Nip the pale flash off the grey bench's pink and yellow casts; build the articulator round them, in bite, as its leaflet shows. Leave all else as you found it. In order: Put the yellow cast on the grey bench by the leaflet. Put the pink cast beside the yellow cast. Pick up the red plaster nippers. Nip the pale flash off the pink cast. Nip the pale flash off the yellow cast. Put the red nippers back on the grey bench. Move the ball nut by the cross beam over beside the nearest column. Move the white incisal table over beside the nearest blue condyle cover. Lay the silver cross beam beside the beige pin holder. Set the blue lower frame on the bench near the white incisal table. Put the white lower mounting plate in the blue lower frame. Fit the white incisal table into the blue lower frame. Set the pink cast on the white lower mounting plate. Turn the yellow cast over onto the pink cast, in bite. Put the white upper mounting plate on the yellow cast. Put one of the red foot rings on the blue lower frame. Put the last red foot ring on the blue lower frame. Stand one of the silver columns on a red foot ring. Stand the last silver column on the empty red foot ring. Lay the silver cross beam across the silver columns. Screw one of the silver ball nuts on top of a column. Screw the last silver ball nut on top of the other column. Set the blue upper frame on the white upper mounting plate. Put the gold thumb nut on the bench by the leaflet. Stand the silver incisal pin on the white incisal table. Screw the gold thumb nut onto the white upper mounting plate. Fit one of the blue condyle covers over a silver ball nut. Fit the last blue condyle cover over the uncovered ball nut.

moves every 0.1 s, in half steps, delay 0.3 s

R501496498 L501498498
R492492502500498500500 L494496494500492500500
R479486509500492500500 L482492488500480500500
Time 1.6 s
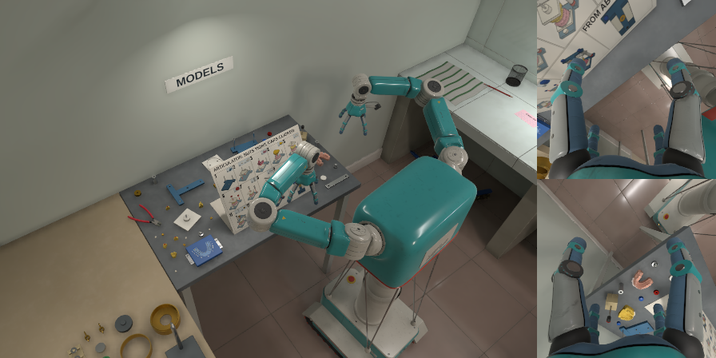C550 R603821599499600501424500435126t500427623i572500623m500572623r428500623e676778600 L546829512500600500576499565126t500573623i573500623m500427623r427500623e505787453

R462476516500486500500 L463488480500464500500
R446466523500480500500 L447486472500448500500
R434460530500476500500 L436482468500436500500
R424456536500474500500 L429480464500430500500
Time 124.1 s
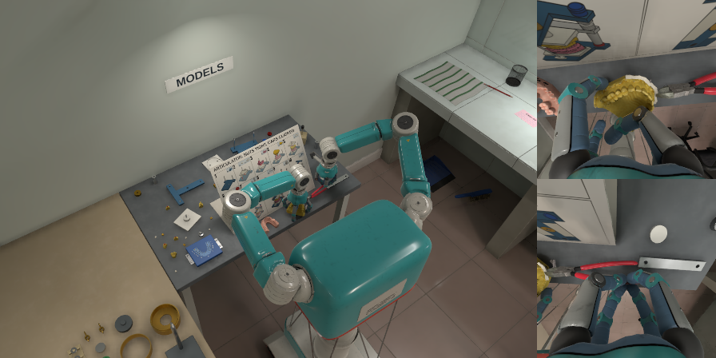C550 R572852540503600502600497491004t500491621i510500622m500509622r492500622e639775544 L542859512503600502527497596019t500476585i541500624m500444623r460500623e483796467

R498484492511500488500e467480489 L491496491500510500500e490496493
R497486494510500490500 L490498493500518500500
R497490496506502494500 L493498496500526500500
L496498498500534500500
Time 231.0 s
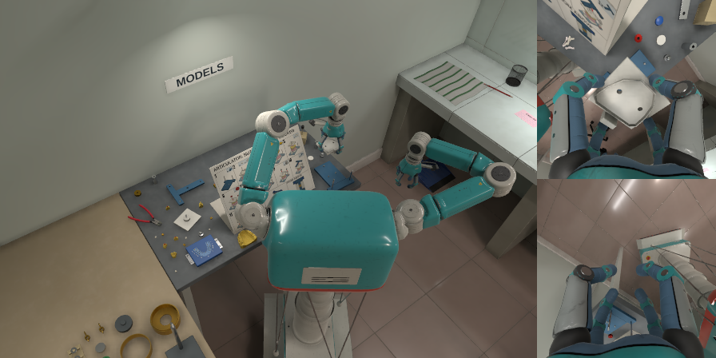C550 R649833529500600500414500450040t500473623i526500623m500526623r473500623e704773481 L577816560500600500445500584078t500547623i546500623m500456623r454500623e514751522

L516596504i472495494r528495494e511570531
L510584503i472495494m500528493r528495494e504564527
L504566502i472495494r528495494
L501546498t500486498i472495494r528495494
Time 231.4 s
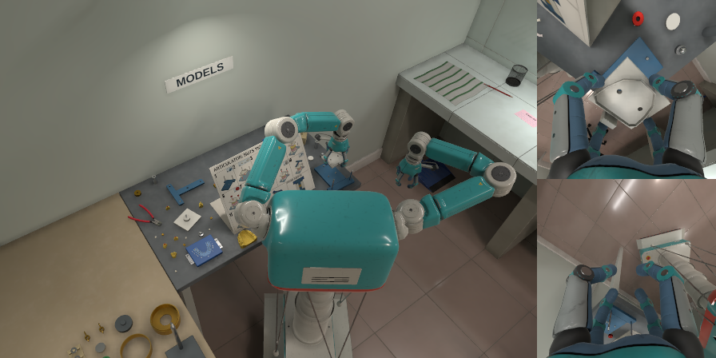C550 R649833529500600501414500450040t500473623i526500623m500526623r473500623e704773481 L584839561500600500445500584078t500547623i546500623m500456623r454500623e522763527

L499532497i472495494r528495494
L501518498i472495494r527495494
L500508500i472495494r527495494
Li472495494r527495494
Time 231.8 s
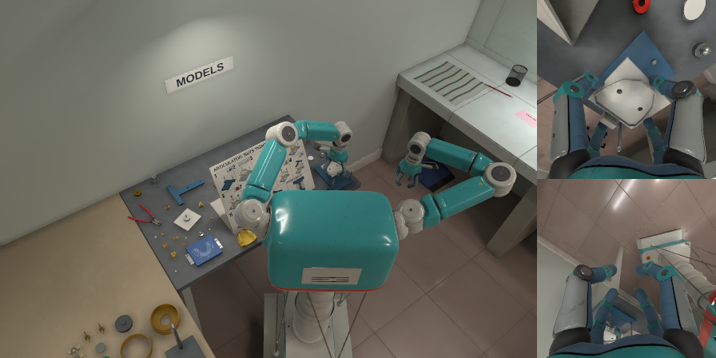C550 R649833529500600501414500450040t500473623i526500623m500526623r473500623e704773481 L585852561500600500445500584078t500547623i546500623m500456623r454500623e523774532

L499498497i472495494r527495494
Li472495494r527495494
Li472495494r527495494
Li472495494r527495494
Li472495494r527495494
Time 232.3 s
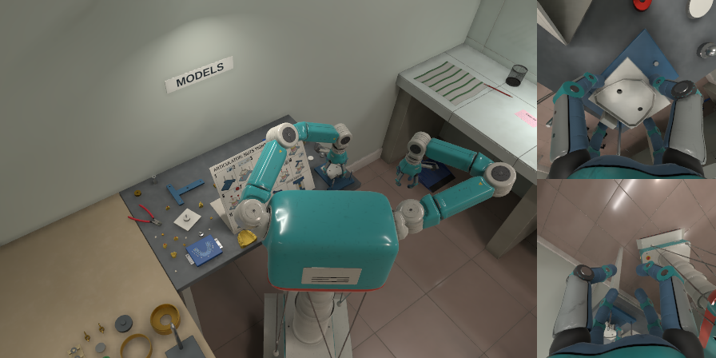C550 R649833529500600500414500450040t500473623i526500623m500526623r473500623e704773481 L585855561500600500445500584078t500547623i546500623m500456623r454500623e523776532

Li472495494r527495494
Li472495494r527495494
L499500497i472495494r527495494
L498506495500502500500i472495494r527495494
L498512492i472495494r527495494
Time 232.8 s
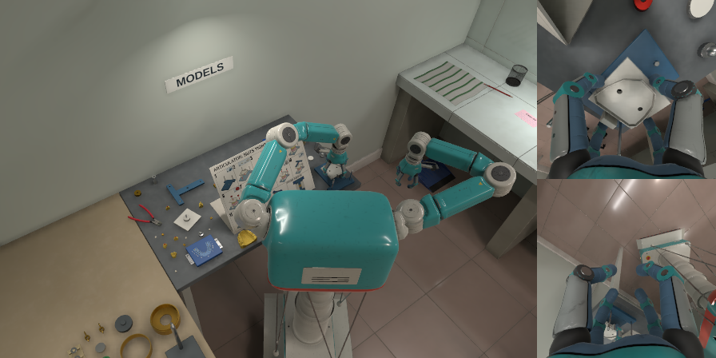C550 R649833529500600500414500450040t500473623i526500623m500526623r473500623e704773481 L585855561500600501445500584078t500547623i546500623m500456623r454500623e523776532

L498518492502502501500i472495494r527495494
L498520495502502501500i472495494r527495494
L499516497i472495494r527494494
L500512500i472494494r527494494
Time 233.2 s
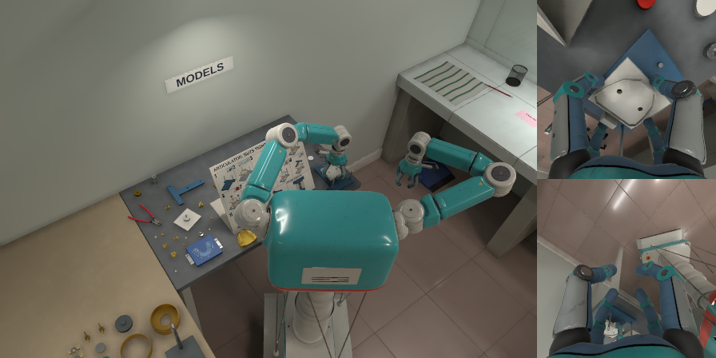C550 R649833529500600500414500450040t500473623i526500623m500526623r473500623e704773481 L585857560500600501446500584078t500547623i546500623m500456623r454500623e523776532

L500508500i472494494r527494494
L500504500i472494494r527494494
Li472494494m500526494r527494494
Li472494494r527494494
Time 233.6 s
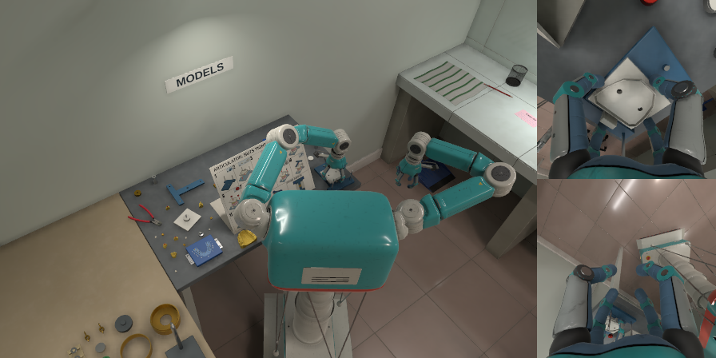C550 R649833529500600500414500450040t500473623i526500623m500526623r473500623e704773481 L585861560500600501447499585078t500547623i546500623m500456623r454500623e524778532

Li472494494r527494494
Li472494494r527494494
Lt500492499i484497498m500515498r516497498
Lt500499500i498500500m500502500r502500500
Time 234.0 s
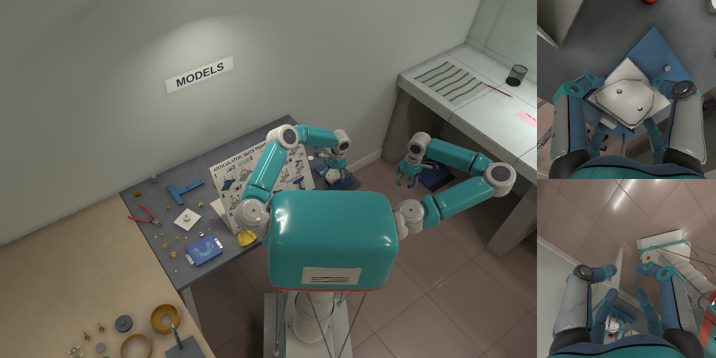C550 R649833529500600500414500450040t500473623i526500623m500526623r473500623e704773481 L585861560500600501447499585078t500547623i546500623m500456623r454500623e524779533

L500498500t500501500i501500500m500499500r499500500
Lt500503500i502500500m500498500r498500500
L499490497t500504500i503500500m500497500r497500500
L499472497t500507500i507500500m500491500r493500500
